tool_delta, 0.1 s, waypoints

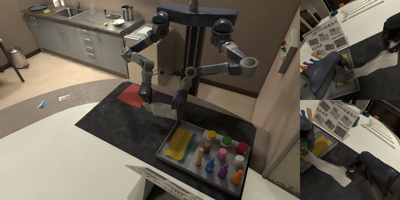R -33 819 887, 18 98 -10, -39 -3 -92, 0, tips 15 39 123, 17 53 124, 7 45 63, -10 43 56, -22 42 51. L 112 819 830, -20 98 7, 41 2 91, 0, tips 13 -38 124, 17 -52 125, 6 -45 62, -10 -43 56, -22 -42 51. Base. Camera 989, -3 67 74, 100 4 0

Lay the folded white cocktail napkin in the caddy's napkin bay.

R500500501500500501500t500505499i500496499m500500501r500500500l501499501 L500500500500500501500t503494498i501506498m500500501r500500500l500500500 B522503507
